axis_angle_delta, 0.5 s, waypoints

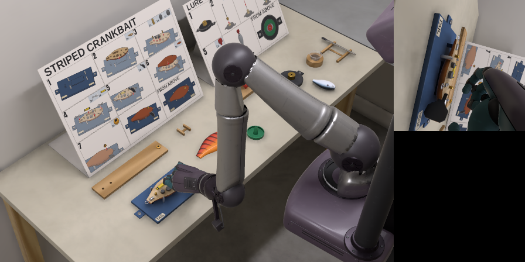R 473 114 65, 49 -66 -57, 80 60 -1, 33, tips 15 14 109, 15 80 110, 6 43 74, -10 40 66, -22 40 59. Base. Camera -216 1012 1408, 41 -57 -71, -80 -59 1

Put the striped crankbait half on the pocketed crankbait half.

position: 2.3 -10.2 1.4; rotation: 0.73 0.35 -0.59 34.0; gripper: 3.7; thumb: 0.0 -0.3 0.4; index: 0.0 0.3 0.4; middle: 0.0 0.0 0.0; ring: 0.0 0.0 0.0; little: 0.0 0.0 0.0
base: 0.0 0.0 0.0
